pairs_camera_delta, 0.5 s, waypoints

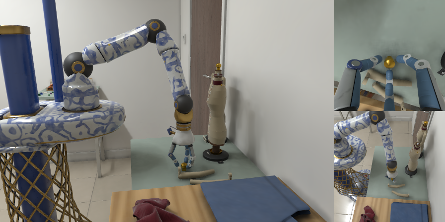R 70 215 1121, 2 97 26, 99 -6 13, 38, tips 0 -27 147, 23 13 147, -23 14 147. Base. Camera 533, -2 -97 -26

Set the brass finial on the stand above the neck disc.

position x=+0 y=+0 z=+0 grip=-14 thumb thumb_x=+0 thumb_y=+7 thumb_z=+0 index index_x=-7 index_y=-4 index_z=+0 middle middle_x=+7 middle_y=-4 middle_z=+0 | base forward=+0 left=+0 turn_left=+0.0
